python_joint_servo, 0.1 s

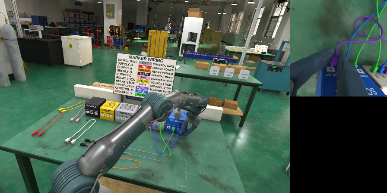R joints 49 56 51 12 81 -39, 526 -491 846, 5 24 -97, 21 95 25, 14. Torso joints 44. Base. Camera -337 -197 1481, 91 -3 -41, 0 -100 8
arm.servo_j([0.851, 0.980, 0.891, 0.201, 1.420, -0.684])
arm.gripper.move(0.014)
torso.move(0.044)
base.move(0.000, 0.000, 0.000)

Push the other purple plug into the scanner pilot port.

arm.servo_j([0.847, 0.996, 0.860, 0.202, 1.434, -0.677])
arm.gripper.move(0.000)
